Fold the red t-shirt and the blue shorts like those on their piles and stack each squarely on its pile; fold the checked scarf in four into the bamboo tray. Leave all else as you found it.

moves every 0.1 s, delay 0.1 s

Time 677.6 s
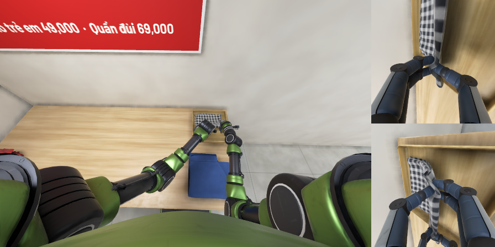C558 R565701365500582557514557419000t500495641i512507644m488507644e554657235 L529701365500564577500577436000t500506641i512494644m488494644e471647269 E500557

R502514484 L501514484
R501510487 L501511487
R500508491 L501508490
R500505494
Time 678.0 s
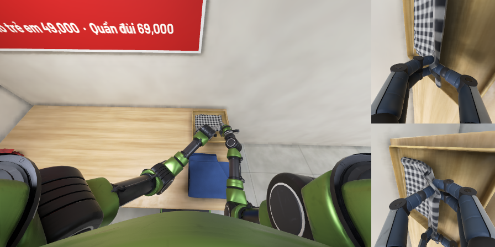C558 R566705361500582557514557419000t500495641i512507644m488507644e553656231 L529706361500564577500577436000t500506641i512494644m488494644e470648266 E500557

hold
L499500498
hold
hold
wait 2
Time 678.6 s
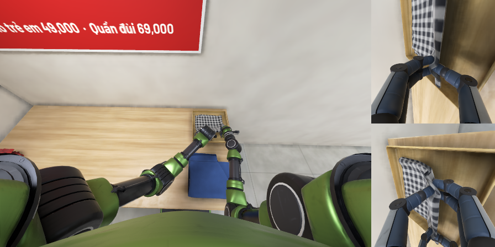C558 R566707360500582557514557419000t500495641i512507644m488507644e553656230 L529707360500564577500577436000t500506641i512494644m488494644e470649265 E500557

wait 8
R499498499t500519489 Lt500480489
Rt500511494i500489495m500490495 L499498499t500488494i500510495m500509495
Rt500496502i500502501m500503501 Lt500503502i500497501m500497501
R499498499t500488505i500509503m500510503 L499498499t500512505i500490503m500490503
Rt500482505i500514503m500515503 Lt500518505i500485502m500485503
Rt500483504i500514502m500514502 Lt500517504i500486502
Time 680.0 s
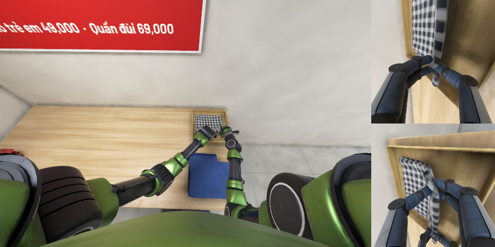C558 R566706360500582557514557419006t500489644i512512646m488512646e553656230 L529706360500564577500577436006t500511644i512488646m488488645e470649265 E500557

Rt500491501i500508500m500507500 Lt500508501i500492501m500492501
Rt500498500i500502500m500502500 Li500498500m500498500
hold
Rt500499500i500501500m500501500 Lt500501500i500499500m500499500
Rt500499500
R499499498i500502500m500502500 Li500498500m500498500
R499499496 L499499496t500501500
R499499492t500499500i500502500 L499499492t500501500m500498500
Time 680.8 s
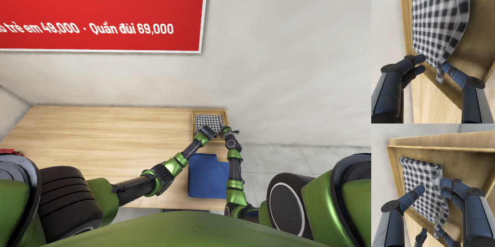C558 R566706360500582557514557419029t500476646i512522647m488523647e553656230 L529706360500564577500577436029t500524646i512478647m488478647e470649265 E500557

R500498488m500501500 L499498488i500499500
R500497484i500501500 L500497484
R500496481 L500496481500499500500
R499495479 L499495479
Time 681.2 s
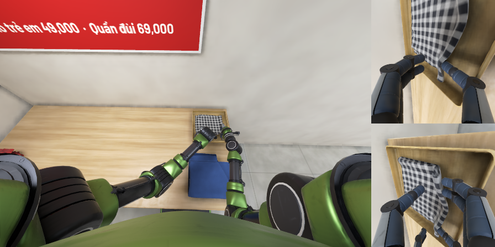C558 R566706357500582557514557419032t500475646i512524647m488524647e552656227 L529706357500564577500577436031t500525646i512476647m488476647e469650263 E500557

R499492478 L499492479
R499489477t500498500i500502500m500502500 L499489478t500502500i500498500m500498500
R500483477 L499484477
R500478478t500497500i500503500m500503500 L500478478t500503500i500497500m500497500
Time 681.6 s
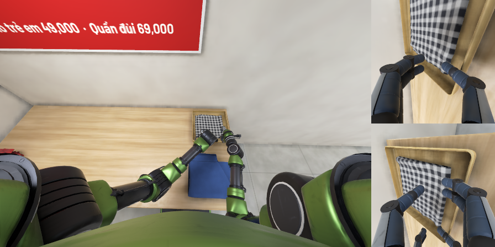C558 R566704350500582557514557419032t500475646i512524647m488524647e550655221 L530704350500564577501577436032t500525646i512476647m488476647e467651259 E500557

R499471479t500496500i500504500m500504500 L500471479t500504500i500496500m500496500
R499465482 L499465482m500497500
R499463485t500495500i500505500m500505500 L499463485t500505500i500494500m500495500
R500465488 L499465489
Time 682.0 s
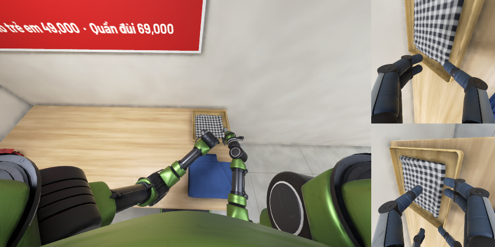C558 R566696344500582558514557419040t500471646i512528647m488528647e548653214 L530696344500564577501577436040t500529646i512472647m488472647e465653256 E500557

R500475492 L499475493
hold
hold
R499497499
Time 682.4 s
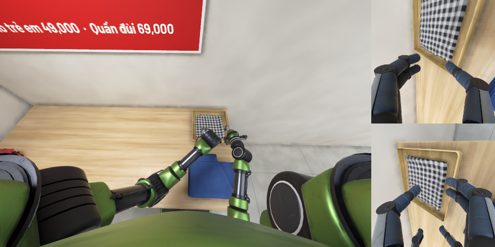C558 R567687341500582557514557419047t500467646i512531647m488531647e547652212 L530687341500564577501577436047t500532646i512468647m488468647e465653255 E500557

hold
hold
hold
hold
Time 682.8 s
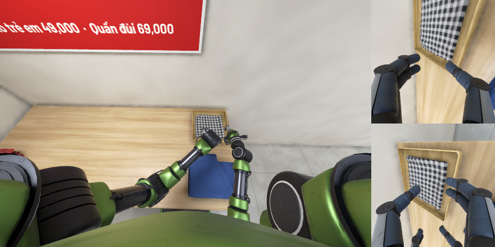C558 R566686341500582557514557419047t500467646i512532647m488532647e547652212 L530687341499564577501577436047t500532646i512468647m488468647e465653255 E500557

L500499499
hold
L500500500
hold
hold
L499499499
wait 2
R499496501t500497500i500503500m500503500 L494496499501500500500t500503500i500498500m500497500
R498492502499499499500t500496500i500504500m500504500 L488492500502500500500t500504500i500497500
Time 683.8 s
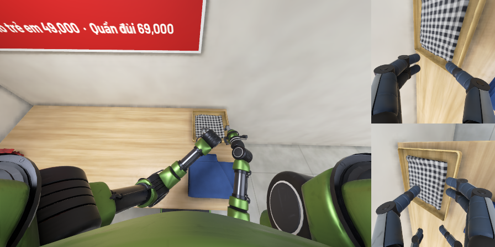C558 R566686341500582557514557419047t500467646i512532647m488532647e547652212 L530687341499564577501577436047t500533646i512468647m488468647e465653255 E500557

R497487505499498498500t500494500i500506500m500506500 L479487502503500500500t500506500i500494500m500494500
R496482507499496498500t500497500i500503500m500503500 L471482503505500500500t500503500i500497500m500497500
R496478509499496498500t500493500i500507500m500507500 L462478504506500500500t500507500i500493500m500493500
R495474511499495497500t500497500i500504500m500504500 L456475504507500500500t500503500i500497500m500496500
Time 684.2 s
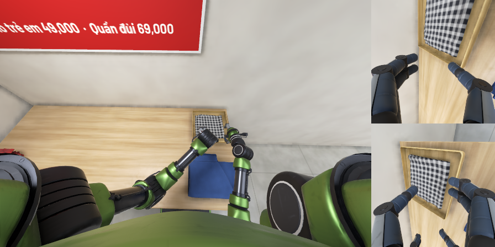C558 R566683343500582557517556419057t500462646i512536647m488536647e548653213 L523683342500561579500579439057t500537646i512463647m488464647e461654254 E500557

R495474511498495497500t500492500i500508500m500508500 L451475504508499500500t500508500i500492500m500491500
R495474511498494497500t500497500i500504500m500504500 L449475505509499500500t500503500i500496500m500496500
R496476510498494497500t500491500i500509500m500509500 L449477505509499501500t500509500i500491500m500491500
R496478510499494497500t500496500i500504500m500504500 L448479505508499501500t500504500i500496500m500496500
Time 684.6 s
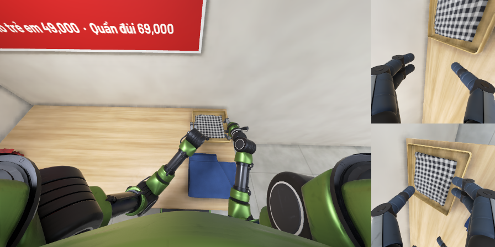C558 R564675347499584555523554419070t500456646i512543647m488543647e550654219 L508675344500555584501584445070t500544646i512457647m488457647e453656248 E500557

R496480509499494496500t500491500i500509500m500509500 L448481505507499501500t500509500i500491500m500491500
R496482508499494496500t500496500i500504500m500504500 L447482505506499500500t500505500i500495500m500496500
R496483508499494496500t500491500i500509500m500509500 L447483505506500500500t500509499i500491499m500491499
R497483508499494496500t500495500i500505500m500505500 L446484505506500500500t500505499i500495499m500495499
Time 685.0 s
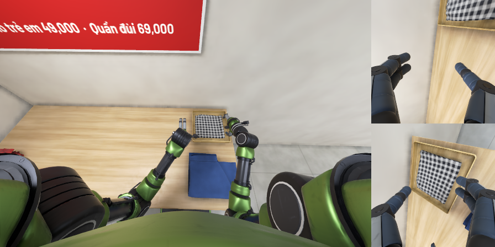C558 R563669350499584554531551420085t500448646i512550647m488550647e551655225 L492669346499549587501587451085t500552646i512449647m488450647e446657241 E500557

R497483508498494496500t500492499i500509499m500509499 L446484505506500500500t500508500i500492500m500491500
R497484507498493496500i500505499m500505499 L446485506506499501500t500504500i500496500m500496500
R497486507498493496500t500492500i500508500m500508500 L446486506505499501500t500508500i500492500m500492500
R497487507499493496500t500496500i500504500m500504500 L445487505505499501500t500504500i500496500m500496500
